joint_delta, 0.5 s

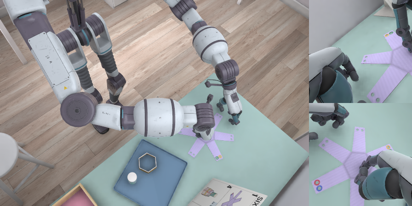R joints 66 13 -70 69 59 -81 38, 686 77 856, -55 -1 -83, 81 24 -54, 0, tips 44 96 117, 40 136 150, 7 50 80. L joints 33 35 -29 88 33 -55 13, 747 272 815, 6 -2 -100, -98 21 -6, 29, tips 24 -24 133, 25 -92 135, 9 -54 93. Torso joints 561. Base. Camera 853 -400 1932, -31 35 -88, 68 73 6

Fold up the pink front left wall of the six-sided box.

R501494498486507494492500t500501500i500502500m500500500 L450385659499436434369501t500501500i500500500m500500500
